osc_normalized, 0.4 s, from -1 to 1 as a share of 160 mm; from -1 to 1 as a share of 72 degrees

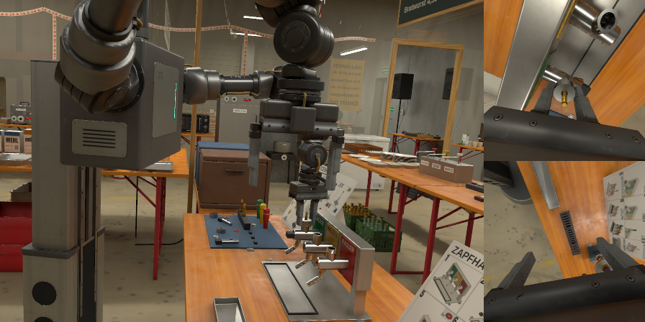R 437 -360 1170, 0 0 -100, 99 17 0, 110. L 514 243 934, 0 0 -100, -88 -48 0, 34. Base. Camera 409 -989 1287, -8 99 -15, 99 9 7

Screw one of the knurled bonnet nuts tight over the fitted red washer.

[0.000, 0.000, 0.000, 0.000, 0.000, 0.000, -1.00, 0.001, 0.001, -0.002, 0.001, 0.000, -0.534, 0.52, 0.000, 0.000, 0.000]
